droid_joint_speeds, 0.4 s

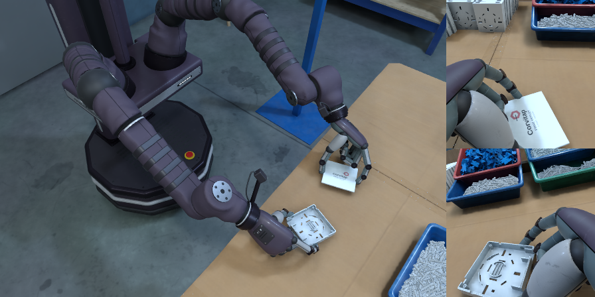R joints 13 56 2 62 -125 -20 148, 887 -192 14, 26 69 -67, 94 -34 2, 53, tips 16 -5 140, 15 90 140, 7 38 65, -10 36 58, -23 35 51. L joints -18 62 -9 53 -17 22 53, 878 13 15, 19 -53 -83, -94 -34 0, 53, tips 15 4 140, 15 -90 141, 7 -37 66, -9 -36 58, -23 -35 52. Torso joints 289. Camera 996 -602 795, -41 48 -78, 76 65 -1

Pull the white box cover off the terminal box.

[-0.01, 0.00, -0.02, -0.01, 0.00, -0.01, 0.01, 0.52, -0.002, -0.078, 0.003, -0.006, 0.082, 0.011, 0.000, 0.000, 0.000, 0.000, 0.000, 0.000, 0.000, 0.000, 0.000, 0.00, 0.00, 0.00, 0.00, 0.00, 0.00, 0.00, 0.53, -0.002, 0.081, 0.003, -0.003, -0.079, 0.010, 0.000, 0.000, 0.000, 0.000, 0.000, 0.000, 0.000, 0.000, 0.000, 0.000]
